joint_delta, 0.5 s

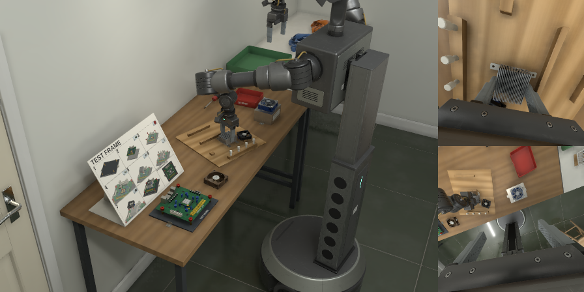R joints 154 11 -121 121 -42 45 -158, 376 -90 489, 0 0 -100, 0 -100 0, 110. L joints 76 23 -111 98 -65 -16 61, 456 175 37, 0 1 -100, 98 -22 0, 57. Torso joints 855. Base. Camera -740 1876 1400, 49 -67 -56, -80 -59 1

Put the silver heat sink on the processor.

R500498501499500500502500 L564584508622461520476490 B500500500
